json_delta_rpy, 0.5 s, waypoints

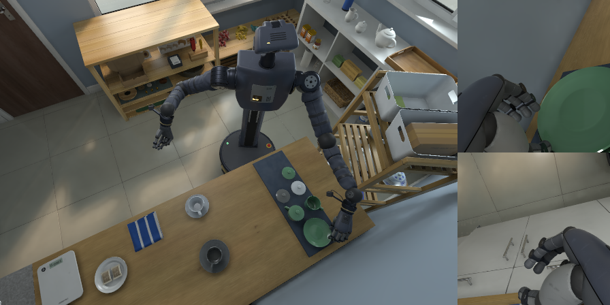R 381 -560 152, 86 -40 -33, -29 14 -95, 24, tips 15 27 125, 23 66 125, 6 67 125, -10 40 66, -21 39 59. L 759 375 54, 33 -10 -94, -89 30 -34, 41, tips 15 -19 125, 21 -75 126, 4 -75 126, -12 -75 121, -27 -77 109. Base. Camera 927 -140 1201, -45 -2 -89, -6 100 1

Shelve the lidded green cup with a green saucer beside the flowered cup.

{"right": {"position": {"x": 0.1, "y": 0.0, "z": -0.1}, "rotation": {"roll": 0.2, "pitch": 0.1, "yaw": 0.4}, "grip": 0.26, "index": {"index_x": 0.0, "index_y": -0.3, "index_z": -0.2}, "middle": {"middle_x": 0.0, "middle_y": -0.1, "middle_z": 0.0}, "ring": {"ring_x": 0.0, "ring_y": 0.0, "ring_z": -0.3}, "little": {"little_x": 0.7, "little_y": 0.1, "little_z": -0.5}}, "left": {"position": {"x": 5.0, "y": -17.0, "z": -5.9}, "rotation": {"roll": -0.4, "pitch": 0.2, "yaw": -0.1}, "grip": 0.43, "thumb": {"thumb_x": 0.6, "thumb_y": -0.4, "thumb_z": 0.0}, "middle": {"middle_x": -0.1, "middle_y": -0.7, "middle_z": -0.2}, "little": {"little_x": 0.1, "little_y": 0.3, "little_z": -0.2}}, "base": {"forward": 0.1, "left": 0.0, "turn_left": 0.0}}
